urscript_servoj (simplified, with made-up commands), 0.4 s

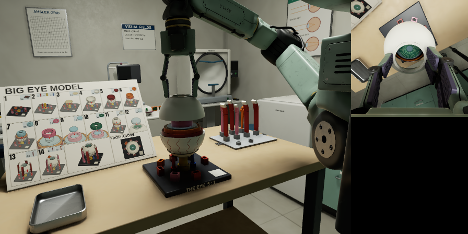R joints 21 119 -58 105 -52 110 119, 498 250 236, 1 0 -100, -35 -94 0, 61. Torso joints 582. Base. Camera -59 412 282, 95 -25 -20, -26 -96 -4
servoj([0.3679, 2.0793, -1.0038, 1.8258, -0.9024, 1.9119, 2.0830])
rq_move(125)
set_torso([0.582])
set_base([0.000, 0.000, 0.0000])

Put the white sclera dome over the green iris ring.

servoj([0.3881, 2.0365, -1.0470, 1.9156, -0.9384, 1.8462, 2.1004])
rq_move(142)
set_base([0.000, 0.000, -0.0001])
